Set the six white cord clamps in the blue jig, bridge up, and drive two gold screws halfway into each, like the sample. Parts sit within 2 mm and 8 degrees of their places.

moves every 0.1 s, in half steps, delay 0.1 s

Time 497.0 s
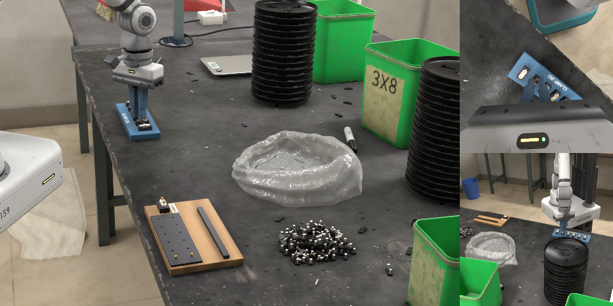C524 R452643622500600500404500529009e403518581

R500500500500456500500
R500500500500480500500
hold
hold
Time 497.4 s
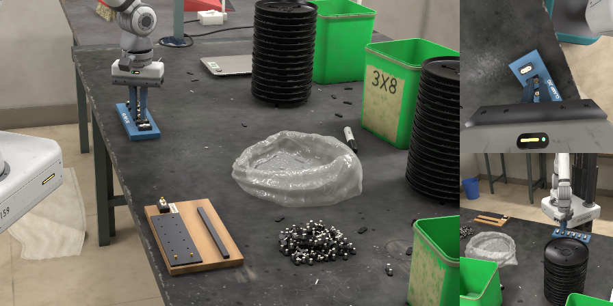C524 R452643622500600500400500509009e403518581

hold
R500500500500502500491
hold
hold
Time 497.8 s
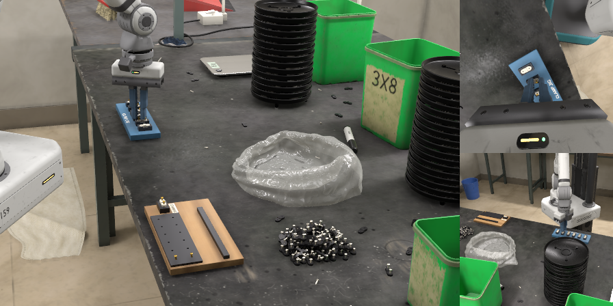C524 R452643622500600500400500510004e403518581

hold
hold
R500502500
R500504500500504500500
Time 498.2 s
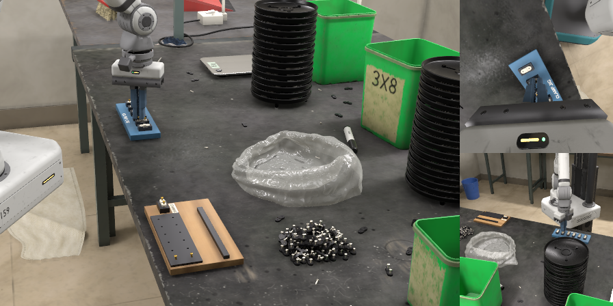C524 R452643622500600500400500510003e403518581

R500506500498540499500
R500506500498584499500
R500506500500608500500
R500506500500612500500
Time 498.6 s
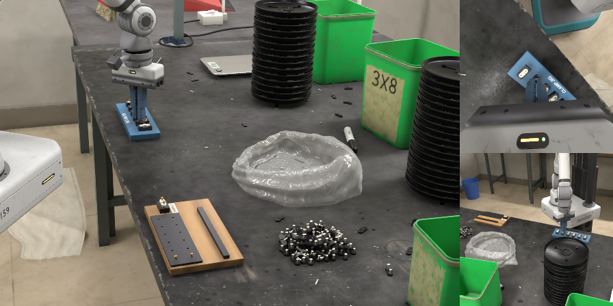C524 R452643622500600500417500556003e403518581

R500506500500614500500
R500506500500614500500
R500506500500614500500
R500506500500614500500
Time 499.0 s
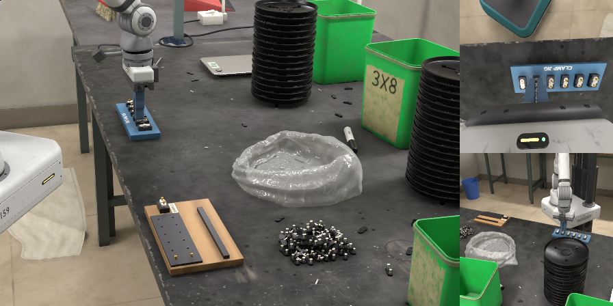C524 R452643622500600500484500599003e403518581

R500506500500614500500
R502506501500614500500
R502506501498614499500
R500506500498614499500
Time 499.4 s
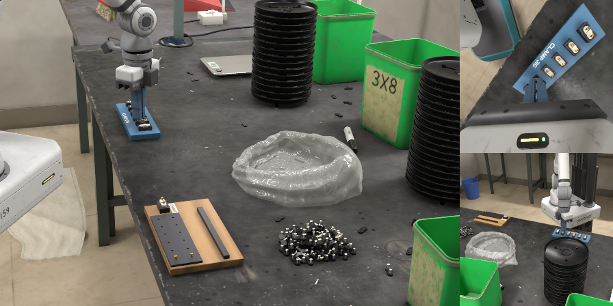C524 R452643622500600500562500579003e403518581

R500506500500614500500
R500506500500614500500
R500506500498614499500
R500506500498614499500
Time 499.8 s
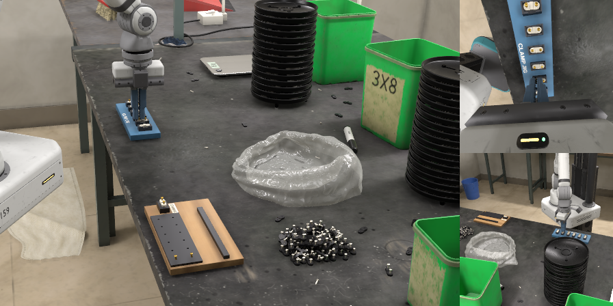C524 R452643622500600500600500508003e403518581

R500506500500614500500
R501506498500608500500
R501506498498572499500
R501506498498530499500
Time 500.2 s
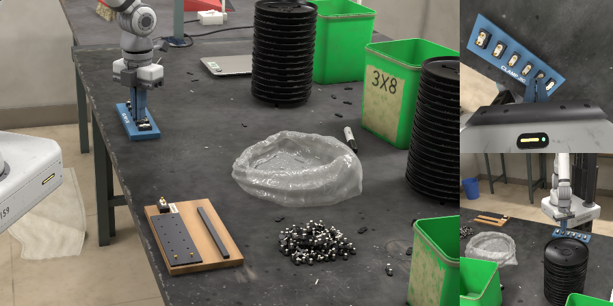C524 R452643622500600500581500441003e403518581

hold
R501506498500502500500
hold
R501502498
R500498500
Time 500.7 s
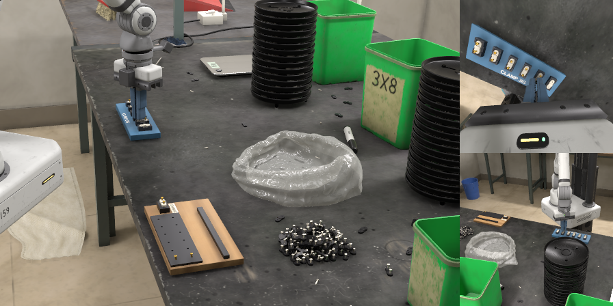C524 R452643622500600500579500439003e403518581

hold
R500498500500500500510
R500498500500500500506
hold
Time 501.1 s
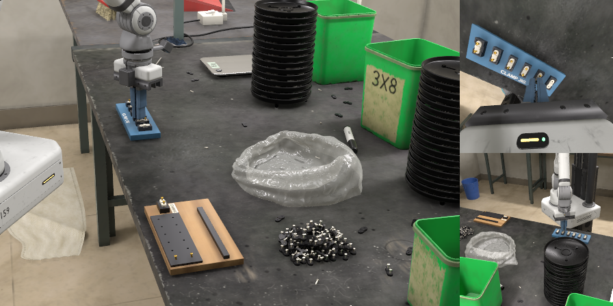C524 R452643622500600500579500439011e403517581

R500500500
R500500500500494500500
R502500501500456500500
R500500503500412500500
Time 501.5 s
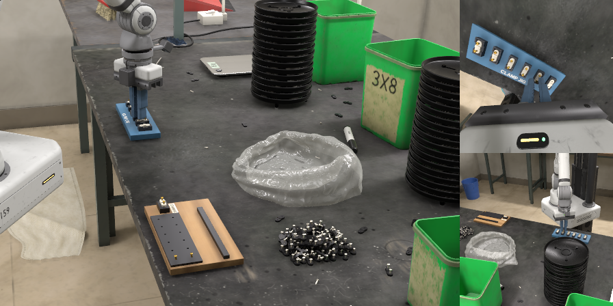C524 R452643622500600500582500443009e403517581

R499500504500386500500
R498500506502380501500
R496500505502380501500
R493500502500382500500
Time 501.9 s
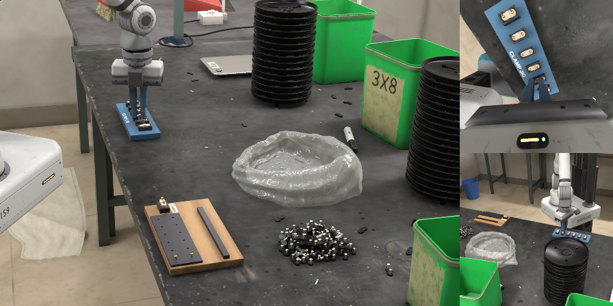C524 R452643623500600500598500521009e403518581

R493500499500382500500
R495500496500380500500
R496500495499380502500
R496498492499380502500
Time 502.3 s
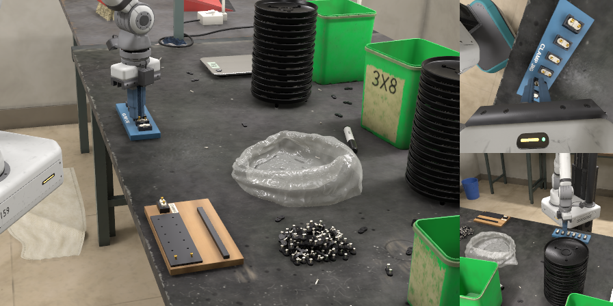C524 R451643623501600500547500588009e402517581

R498500493502380501500
R501500493502382501500
R503500492500382500500
R505500494500380500500
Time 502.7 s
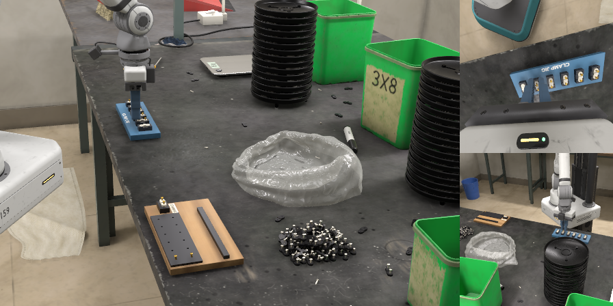C524 R451643621500600500463500593009e402517580

R504502495500380500500
R505504496500384500500
R504502498500414500500
R503500500500450500500
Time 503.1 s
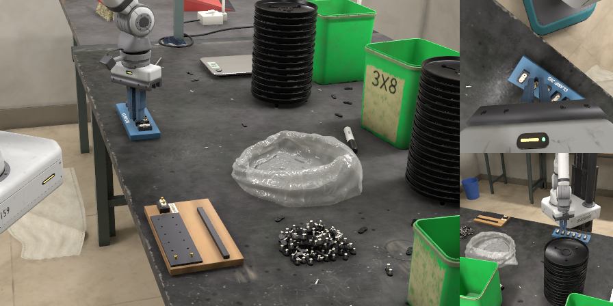C524 R452644620500600500406500535009e402517580

R501500498500478500500
hold
R500500500
hold
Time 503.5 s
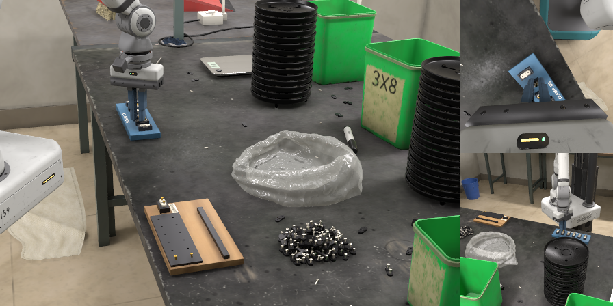C524 R452644620500600500402500520009e402517580

hold
R500498500
R500494500500496500500
R502494501500458500500
R505498504500412500500
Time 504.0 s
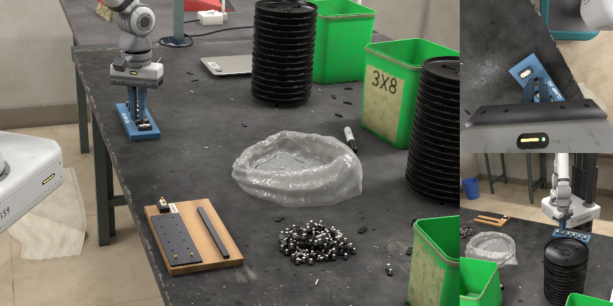C524 R452643620500600500400500509009e402517580

R504500505500388500500
R502500507500390500500
R500500503500426500500
R502500501500470500500
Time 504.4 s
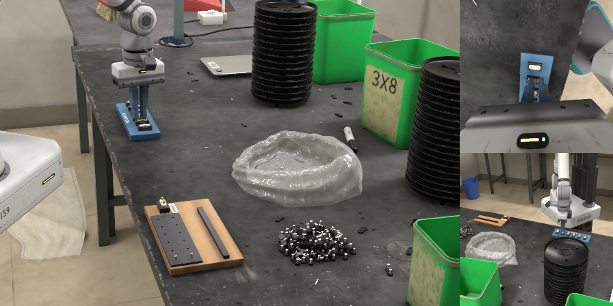C524 R453643621500600500419500441009e403517580

R500500500
hold
R500500500500496500500
R499500502500458500500
R498500503500414500500
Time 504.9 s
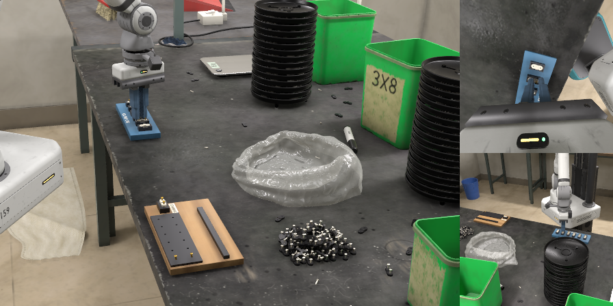C524 R453643621500600500423500436009e403517580

R498500503500390500500
R499500502500384500500
R500500500500382500500
R500500500502386501500
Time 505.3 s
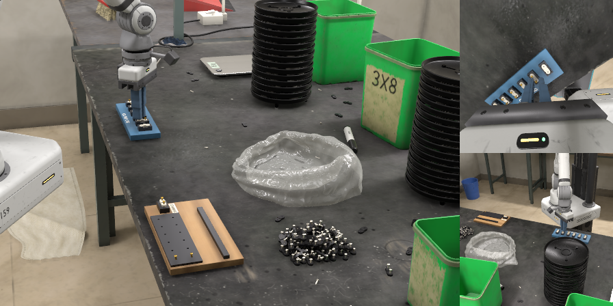C524 R452643622501600500492500400009e403517581

R500500500500416503500
R500500500500452500500
R500500500500478500500
hold
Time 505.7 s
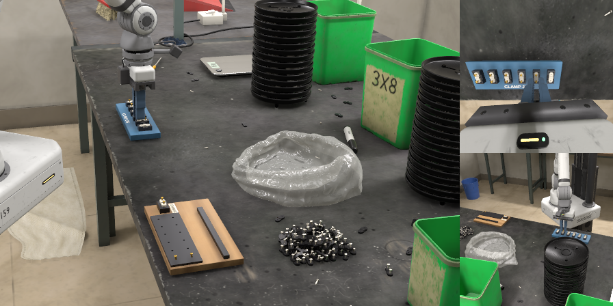C524 R452643622500600500543500410009e403517581

R500500500500500500500
hold
R500500500500506500503
R500500500500544500500
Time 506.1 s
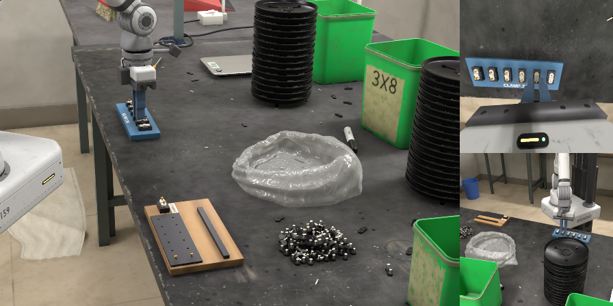C524 R452643622500600500544500410009e403518581

R500498500500588500500
R500498500498612499500
R500500500498618499500
R500502500500620500500
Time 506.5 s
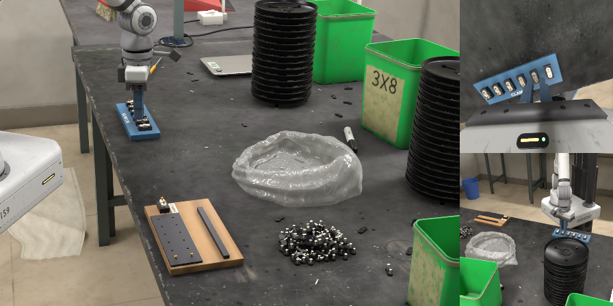C524 R452643622500600500482500402012e403518581

R500500500500614500500
R500500500500584500500
R500500500498550499500
R500500500500522500500
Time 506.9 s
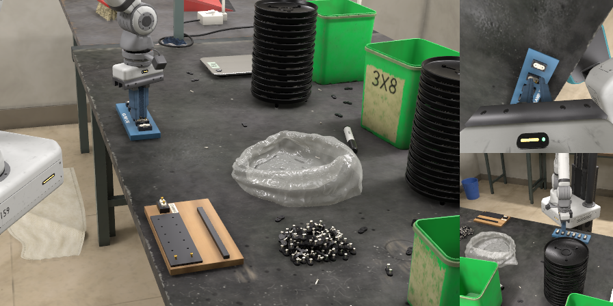C524 R452643622500600500423500437012e403518581

R500500500500506500500
hold
hold
hold
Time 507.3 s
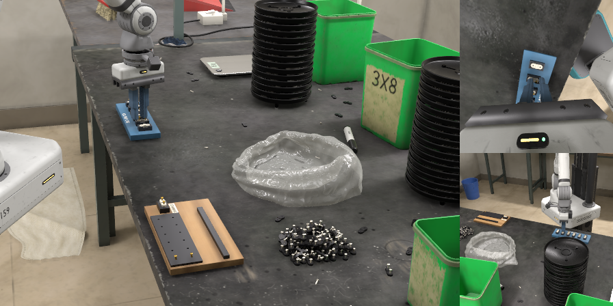C524 R452643622500600500419500441012e403518581

R498498499500500500497
hold
hold
R500500500500500500497
hold
